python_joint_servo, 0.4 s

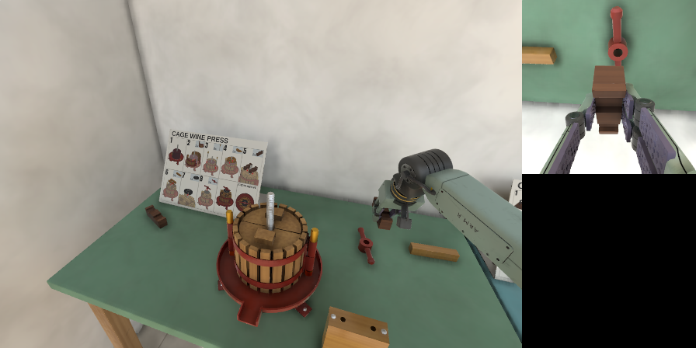R joints 63 96 -82 92 -96 71 -154, 868 -144 164, 50 5 -87, -10 100 0, 29. Torso joints 613. Base. Camera 242 27 617, 82 26 -51, 30 -95 0
arm.servo_j([1.096, 1.678, -1.430, 1.602, -1.680, 1.233, -2.694])
arm.gripper.move(0.029)
torso.move(0.613)
base.move(0.000, 0.000, 0.000)

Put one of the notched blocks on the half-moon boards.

arm.servo_j([0.977, 1.792, -1.366, 1.686, -1.656, 1.335, -2.452])
arm.gripper.move(0.000)
torso.move(0.610)
